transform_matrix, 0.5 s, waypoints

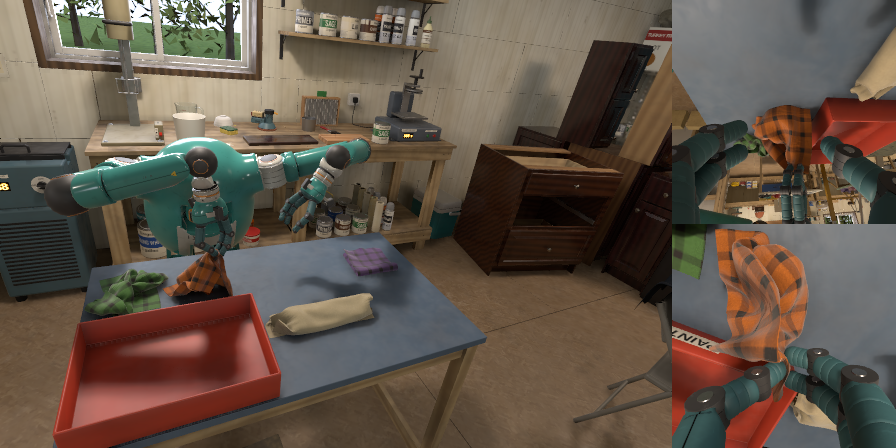R 487 -15 159, 6 9 -99, -48 88 5, 0, tips 0 -7 142, 12 8 145, -12 7 144. L 426 203 185, 14 -61 -78, 99 10 10, 63, tips 0 41 145, 12 -39 147, -12 -39 146. Base. Camera 1330 -113 689, -79 40 -46, 40 91 11
right matrix: -0.876 -0.479 0.063 0.487 -0.473 0.876 0.095 -0.015 -0.100 0.053 -0.994 0.159; gripper: 0.000; thumb: 0.000 -0.007 0.142; index: 0.012 0.008 0.145; middle: -0.012 0.007 0.144
left matrix: -0.014 0.990 0.140 0.426 0.784 0.098 -0.613 0.203 -0.621 0.101 -0.777 0.185; gripper: 0.063; thumb: 0.000 0.041 0.145; index: 0.012 -0.039 0.147; middle: -0.012 -0.039 0.146
base: 0.000 0.000 0.000

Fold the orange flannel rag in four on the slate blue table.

right matrix: -0.754 -0.651 0.088 0.480 -0.633 0.755 0.169 -0.009 -0.176 0.072 -0.982 0.215; thumb: 0.000 0.009 0.134; index: 0.012 -0.006 0.139; middle: -0.012 -0.005 0.139
left matrix: -0.031 0.989 0.145 0.429 0.725 0.122 -0.678 0.204 -0.688 0.084 -0.721 0.194; gripper: 0.065; index: 0.012 -0.040 0.147; middle: -0.012 -0.040 0.146
